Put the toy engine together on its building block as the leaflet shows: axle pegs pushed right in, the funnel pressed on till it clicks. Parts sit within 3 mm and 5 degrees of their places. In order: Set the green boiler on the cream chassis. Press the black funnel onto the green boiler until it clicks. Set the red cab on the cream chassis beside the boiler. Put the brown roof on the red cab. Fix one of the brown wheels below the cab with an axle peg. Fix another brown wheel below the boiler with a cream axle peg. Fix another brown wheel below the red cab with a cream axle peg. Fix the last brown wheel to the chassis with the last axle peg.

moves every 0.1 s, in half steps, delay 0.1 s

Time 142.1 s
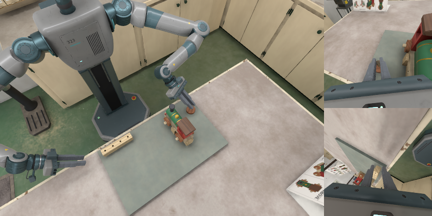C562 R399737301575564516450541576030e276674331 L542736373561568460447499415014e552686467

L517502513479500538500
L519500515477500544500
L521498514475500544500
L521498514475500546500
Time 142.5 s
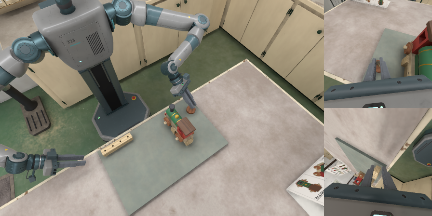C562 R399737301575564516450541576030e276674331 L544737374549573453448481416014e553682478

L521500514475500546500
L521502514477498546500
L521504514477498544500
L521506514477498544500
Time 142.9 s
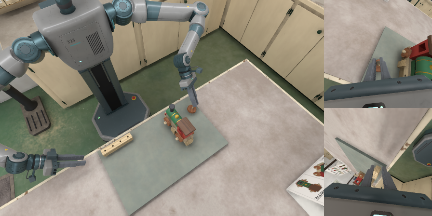C562 R399737301575564516450541576030e276674331 L547737375529577443456457421014e552675495

L521508514477500544500
L521510514477500544500
L521512514477500544500
L519514515477500544500
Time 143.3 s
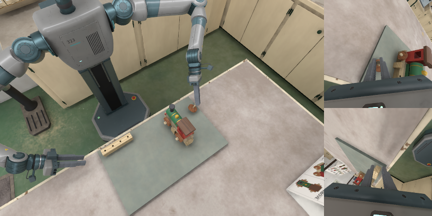C562 R399737301575564516450541576030e276674331 L550737377509573432470437428014e550670506

L517514513479498540500
L517514511483498535500
L515514509484498531500
L515514509484500531500
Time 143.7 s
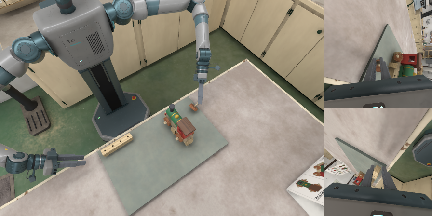C562 R399737301575564516449541576030e276674331 L553739379493564423487423437014e549668510

L513514509484500531500e490536507
L511502507486500527500
L506476506491498519500
L500450502495496516500
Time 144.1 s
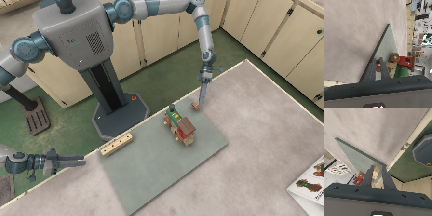C562 R399737301575564516449541576030e276674331 L555741380482555418502417444014e548672512

L490434497498494524500
L477438490501494536500
L463452483501494544500
L446478472507492544500
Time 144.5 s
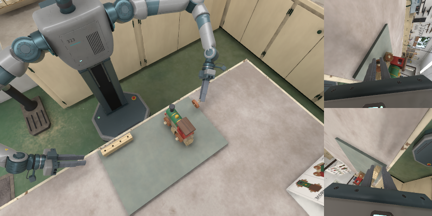C562 R399737301575564516449541576030e276674331 L554732379477551417515417445014e547671513

L429510461515492539500
L418534456525490532500
L414546455530492528500e519520436
L423542458528492520500e519512436
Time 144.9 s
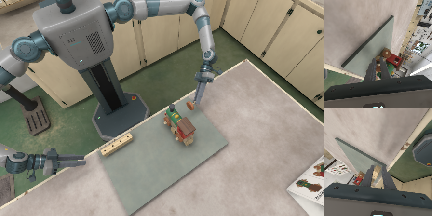C562 R399737301575564516449540576030e276674331 L544732374469551420535428441014e549674508

L435528465521494514500
L454514475515496509500
L473504488
hold
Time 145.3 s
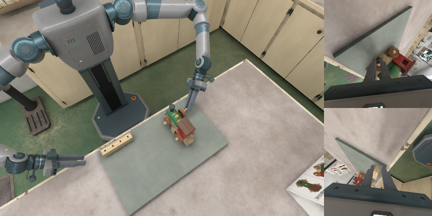C562 R399737301575564516449540576030e276674331 L532738367467558426544440433014e551675500

L496500500500500500500
hold
hold
hold
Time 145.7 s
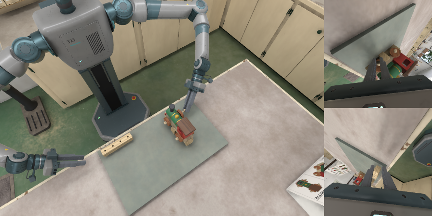C562 R399737301575564516449541576030e276674331 L531738367467559427545441433014e551675498

hold
L492498497498502502500
L483498493
L479498490498502502500
L481496489
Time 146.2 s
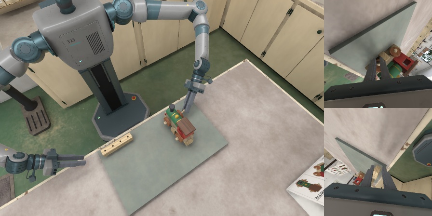C562 R399737301575564516449541576030e276674331 L530738366466558426545441433014e551676498

L485496493
hold
hold
L492498499
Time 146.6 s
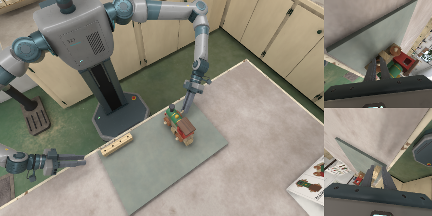C562 R399737301575564516449541576030e276674331 L529738365466558426545441433014e552676497

hold
hold
hold
L500498502
L504498506
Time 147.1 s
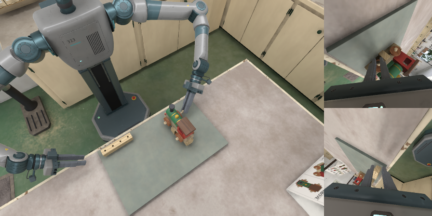C562 R399737301575564516449541576030e276674331 L528738365466558426545441433014e552676497

L507496508498502502500
hold
L502496504
L498498500
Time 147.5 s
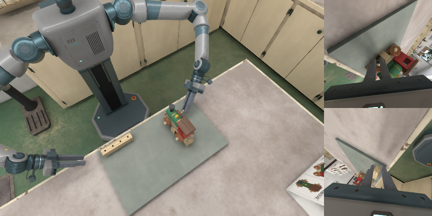C562 R399737301575564516450541576030e276674331 L529738366465558426545441433014e551677498

L494498498
L490498497
L490496495
L490498497
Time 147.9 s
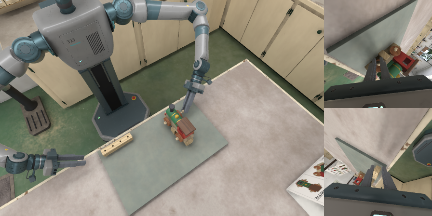C562 R399737301575564516449540576030e276674331 L529738365464557426545441433014e551677497

hold
hold
L496496498
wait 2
L504496504
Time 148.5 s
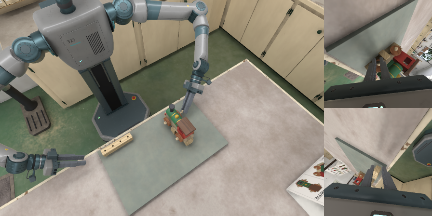C562 R399737301575564516449541576030e276674331 L528738365465558426545441432014e551677497

L509496507
L511498507
L506502506
hold
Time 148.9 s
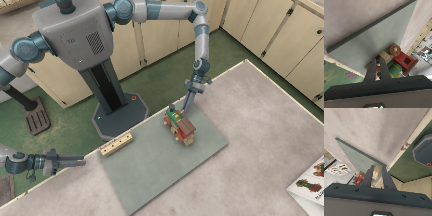C562 R399737301575564516450541576030e276674331 L529738365465557426545441433014e551677498

L496502500
L494498498
L490498497
L490498497
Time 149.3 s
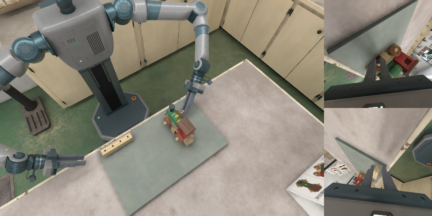C562 R399737301575564516449540576030e276674331 L529739365465557426545441433014e551677497

L490498497
hold
hold
hold
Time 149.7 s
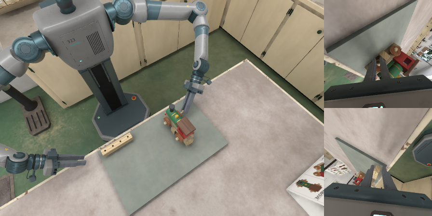C562 R399737301575564516449541576030e276674331 L528739365465557426545441433014e551677497

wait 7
L500498502
L507498508500502500500
L509496507
L507496508500504500500
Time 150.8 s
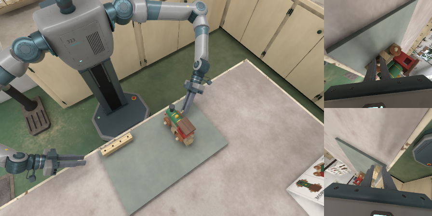C562 R399737301575564516450540576030e276674331 L529739365464558426545441432014e551677497

hold
L498496502
L494498498
L492498497
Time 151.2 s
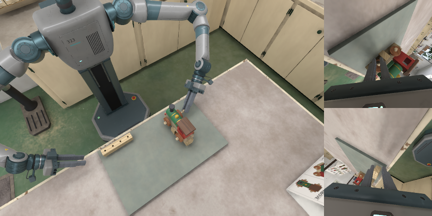C562 R399737301575564516449541576030e276674331 L529738366463558427543441432014e551677497

L490498495
L490498497
hold
L496498500
